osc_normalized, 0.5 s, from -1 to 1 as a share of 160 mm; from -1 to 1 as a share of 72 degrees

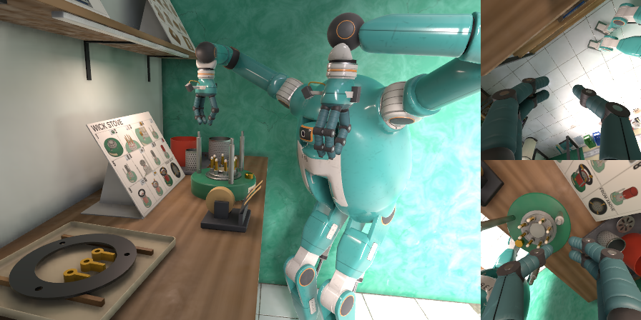R 421 -284 253, -1 0 -100, 23 -97 0, 23, tips 0 -20 145, 12 19 147, -12 20 147. L 402 287 257, 1 0 -100, -96 -27 -1, 35, tips 0 27 145, 12 -25 146, -12 -25 147. Base. Camera 919 722 386, -53 -81 -24, -84 54 4

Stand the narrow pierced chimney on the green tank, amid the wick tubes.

[-0.124, -0.065, 0.019, 0.001, 0.003, 0.139, 0.63, 0.000, 0.000, 0.000, 0.000, 0.000, 0.000, 0.000, 0.000, 0.000, 0.000, 0.000, 0.000, 0.000, 0.000, 0.000, 0.44, 0.000, 0.000, 0.000, 0.000, 0.000, 0.000, 0.000, 0.000, 0.000, 0.000, 0.000, 0.000]
